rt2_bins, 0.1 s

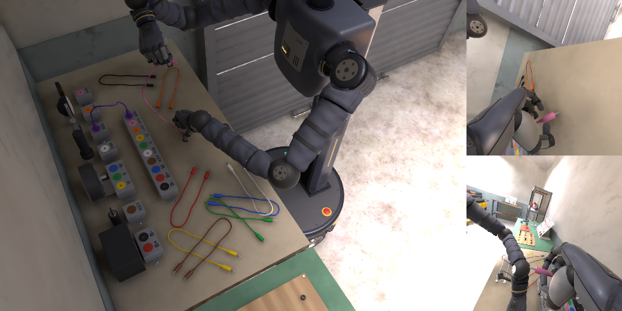R 491 -96 346, -23 43 -87, 34 88 34, 1, tips 18 34 106, 20 56 108, 7 45 62, -10 44 56, -22 42 51. L 490 -88 25, 41 -15 -90, 35 94 0, 15, tips 17 -26 107, 18 -68 108, 6 -43 74, -10 -40 66, -21 -39 60. Base. Camera 736 825 1214, -25 -51 -82, -90 44 0

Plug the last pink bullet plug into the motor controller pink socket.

0 128 128 128 128 128 128 255 128 128 128 128 128 128 128 128 128 128 128 128 128 128 128 129 128 126 128 128 128 214 128 128 128 128 128 128 128 128 128 128 128 128 128 128 128 128 128 128
